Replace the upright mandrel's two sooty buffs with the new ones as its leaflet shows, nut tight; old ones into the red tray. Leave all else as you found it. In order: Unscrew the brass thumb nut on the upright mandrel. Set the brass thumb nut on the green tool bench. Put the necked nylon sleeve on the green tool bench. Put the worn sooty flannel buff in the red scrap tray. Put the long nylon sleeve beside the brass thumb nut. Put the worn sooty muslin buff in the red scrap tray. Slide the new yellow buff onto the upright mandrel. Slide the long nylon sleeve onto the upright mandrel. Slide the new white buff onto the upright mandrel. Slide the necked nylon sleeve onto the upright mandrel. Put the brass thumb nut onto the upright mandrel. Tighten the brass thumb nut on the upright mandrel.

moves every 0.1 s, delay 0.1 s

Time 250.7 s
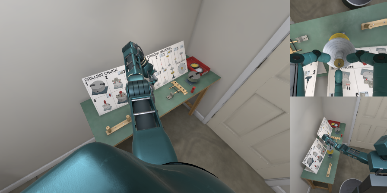C552 R501641385501600500401501513040t500471637i524514637m476514637e495586322 E546552

hold
R500500500
hold
Rt500499500i502501500m498501500
R500497500500495500500t500494503i506504504m494504504
R500493500500489500500t500491509i511506512m489506512
R500490500500485500500t500488513i511506513m489506513
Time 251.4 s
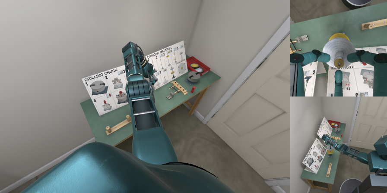C552 R501640385501600500400501509048t500468639i528516639m472516639e495589321 E546552

R500489499500483500500i507504509m493504509
R500489499500482500500
R500489499500482500500
R500486495503483500500
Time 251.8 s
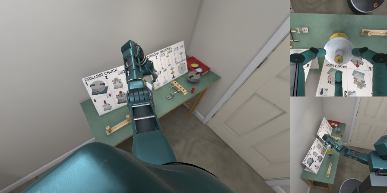C552 R501636385501600500401501484069t500458651i538522651m462522651e495596319 E546552

R501483488506485500500t500499500
R501482478510488499500
R502480472513491499500
R502479468514492500500
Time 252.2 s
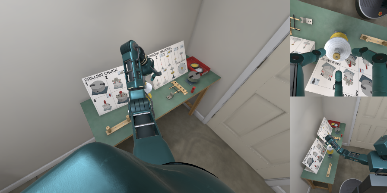C552 R501629379501599511407505465070t500457651i537522651m462522651e495611310 E546552

R502478468515492500500
R502481471513493499500
R502485477510494499500
R501491487506496500500
